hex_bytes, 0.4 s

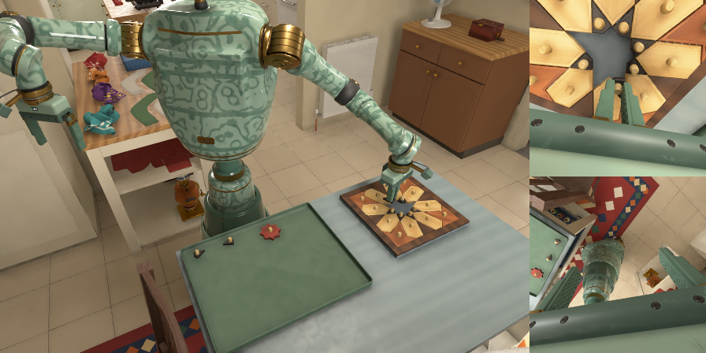R -537 469 739, -1 100 -1, -97 0 26, 110. L 384 806 858, 1 100 1, -77 1 -64, 11. Base. Camera 1670, -3 63 77, 100 5 0

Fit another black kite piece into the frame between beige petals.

8008008008008008000008107F38F67ED7F0801FFF800800800
